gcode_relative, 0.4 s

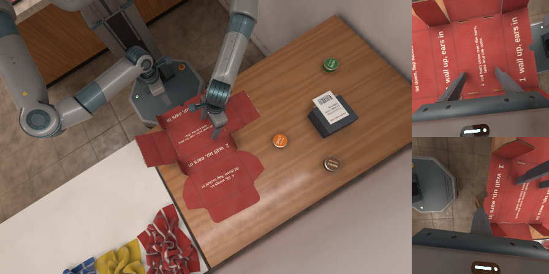R 446 -4 57, 16 -3 -99, 98 -12 16, 0. L 630 80 18, -3 -29 -96, -99 11 0, 88. Base. Camera 950 30 922, -31 2 -95, 53 83 -16

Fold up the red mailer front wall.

T1 G91 G1 X0.0 Y-0.3 Z0.0
T2 G91 G1 X0.0 Y-0.3 Z0.1 A0.0 B0.0 C0.0 S88.2
